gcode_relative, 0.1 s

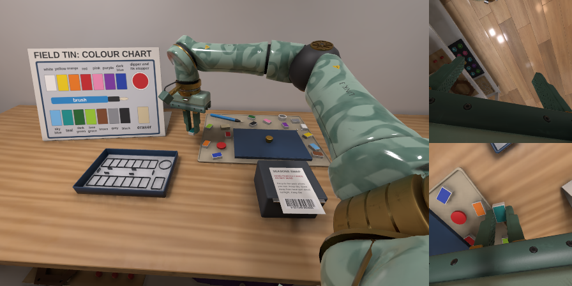R 599 -357 65, 0 -1 -100, 93 36 -1, 18. L 338 308 105, -2 0 -100, 0 100 0, 110. Base. Head -46 37. Camera 221 -62 368, 55 -57 -61, -72 -69 0

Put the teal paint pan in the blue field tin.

T1 G91 G1 X4.4 Y23.5 Z1.4 A0.1 B-0.4 C1.7 S0.0
